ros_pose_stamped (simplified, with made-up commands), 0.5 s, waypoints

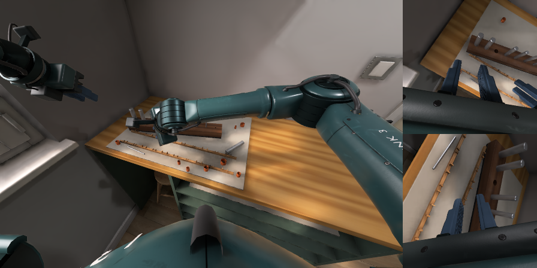R 478 171 95, 51 48 -71, 65 32 69, 23. L 472 350 234, 64 0 -77, 1 -100 1, 29. Base. Head 1 42. Camera 113 2 418, 74 2 -67, 3 -100 0
right_pose: {position: {x: 0.4776, y: 0.1714, z: 0.0951}, orientation: {x: 0.456, y: 0.805, z: 0.362, w: 0.113}}
right_gripper: {position: 0.0233}
left_pose: {position: {x: 0.4719, y: 0.3500, z: 0.2342}, orientation: {x: 0.940, y: 0.007, z: 0.342, w: 0.000}}
left_gripper: {position: 0.0289}
base: {forward: 0.0000, left: 0.0000, turn_left: 0.000}
head: {pan: 0.026, tilt: 0.733}

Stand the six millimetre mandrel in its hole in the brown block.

right_pose: {position: {x: 0.4354, y: 0.1925, z: 0.0795}, orientation: {x: 0.742, y: 0.551, z: 0.344, w: -0.168}}
left_pose: {position: {x: 0.4719, y: 0.3500, z: 0.2344}, orientation: {x: 0.940, y: 0.007, z: 0.342, w: 0.000}}
base: {forward: 0.0000, left: 0.0002, turn_left: 0.000}
